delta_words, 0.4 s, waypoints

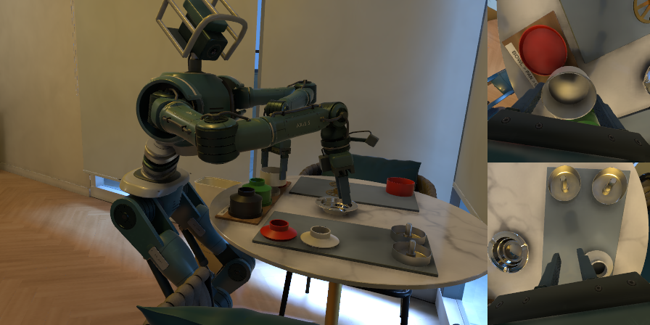R 265 301 924, 25 97 1, -1 2 -100, 32. L 113 335 1251, 0 100 0, 54 0 -84, 89. Base. Camera 1159, 1 24 97, 100 -4 0

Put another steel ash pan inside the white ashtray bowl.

R right 112 down 21 near 114 tipnear 1 ccw 3 tipright 8 L right 0 close 7 B500500500
